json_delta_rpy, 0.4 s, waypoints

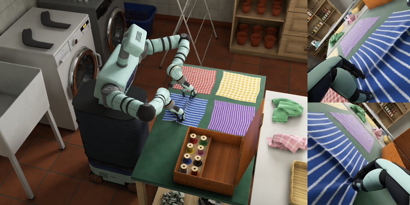R 482 -103 12, 0 0 -100, 100 -7 0, 0, tips 13 41 103, 17 52 105, 3 47 104. L 492 103 13, 2 -1 -100, -100 5 -2, 35, tips 12 -9 104, 18 -48 106, 3 -64 105. Base. Camera 851 -1496 1550, -25 67 -69, 95 30 -5

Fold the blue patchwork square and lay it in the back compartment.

{"right": {"position": {"x": -0.1, "y": -0.3, "z": -2.1}, "rotation": {"roll": 0.0, "pitch": 0.1, "yaw": 0.0}, "thumb": {"thumb_x": 3.4, "thumb_y": 22.1, "thumb_z": -12.7}, "index": {"index_x": -0.5, "index_y": -14.8, "index_z": -5.6}, "middle": {"middle_x": 0.9, "middle_y": -8.0, "middle_z": -3.1}}, "left": {"position": {"x": -0.6, "y": 0.2, "z": -2.5}, "rotation": {"roll": 0.1, "pitch": 0.2, "yaw": 0.0}, "grip": 0.00, "thumb": {"thumb_x": 4.0, "thumb_y": -44.1, "thumb_z": -14.8}, "index": {"index_x": -2.5, "index_y": 27.8, "index_z": -13.8}, "middle": {"middle_x": 0.5, "middle_y": 15.9, "middle_z": -4.0}}, "base": {"forward": 0.0, "left": 0.2, "turn_left": 0.0}}
